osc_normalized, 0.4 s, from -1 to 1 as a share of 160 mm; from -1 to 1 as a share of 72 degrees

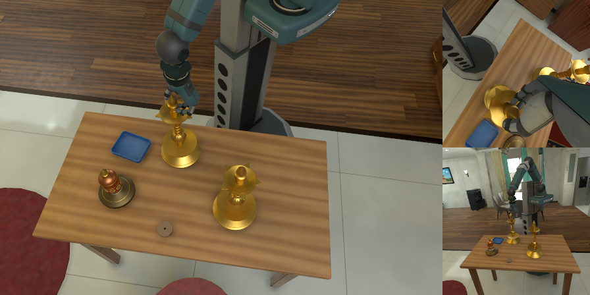R 60 -482 297, -54 -25 -80, 72 35 -60, 31, tips 15 24 124, 21 69 125, 4 71 126. Base. Camera 565 -776 1033, -35 35 -87, 67 74 2

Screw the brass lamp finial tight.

[0.012, -0.021, -0.001, -0.002, -0.001, -0.674, 0.66, 0.000, 0.000, 0.000, 0.000, 0.000, 0.000, 0.000, 0.000, 0.000, 0.000, 0.000, 0.000]
